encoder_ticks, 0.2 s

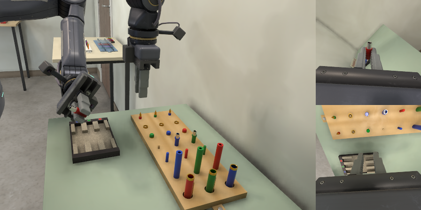R joints -22 45 -15 87 -11 54 18, 522 -122 146, 0 1 -100, 0 -100 -1, 22. L joints 11 82 34 107 91 37 -59, 371 -198 137, 0 -100 0, -61 0 -79, 10. Torso joints 542. Base. Camera 347 -657 374, 35 83 -43, 93 -36 6
1800,2554,1880,3036,1921,2663,2250,22,2171,2978,2432,3260,3080,2463,1379,10,542,0,0,2048

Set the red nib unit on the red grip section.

1780,2635,1889,2978,1931,2647,2286,22,2169,2976,2431,3261,3083,2461,1085,0,542,0,0,2048
